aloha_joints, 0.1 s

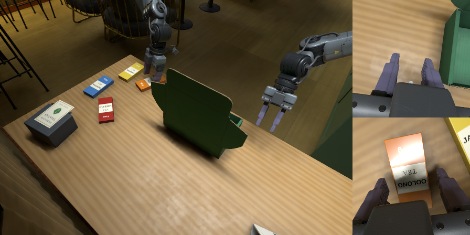R joints -7 54 -66 99 3 -47 95, 189 -308 41, 23 -9 -97, -36 -93 0, 78. L joints -12 45 -75 107 56 -41 31, 225 220 124, 60 6 -80, -3 -100 -9, 38. Torso joints 673. Base. Camera 775 205 678, -55 -34 -77, -57 82 5
[-0.209, 0.787, -1.316, 1.874, 0.972, -0.722, 0.542, 0.40, -0.125, 0.935, -1.157, 1.720, 0.057, -0.828, 1.652, 0.83, 0.673, 0.000, 0.000, 0.000]

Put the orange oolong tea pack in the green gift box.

[-0.209, 0.787, -1.316, 1.873, 0.970, -0.721, 0.543, 0.40, -0.111, 0.890, -1.154, 1.633, 0.050, -0.786, 1.641, 0.83, 0.673, 0.000, 0.000, 0.000]
